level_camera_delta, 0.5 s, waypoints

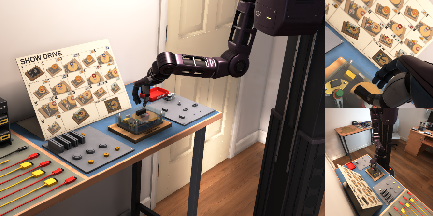R -42 646 1460, -1 100 0, -75 -1 67, 17, tips 13 24 105, 20 54 105, 5 54 105, -9 34 51, -18 34 46. Base. Camera 754, 2 41 91, 100 -6 0

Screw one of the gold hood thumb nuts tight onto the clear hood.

R500493499500500500501t500500500i500501500m500501501r500500504l501499502 B500500500
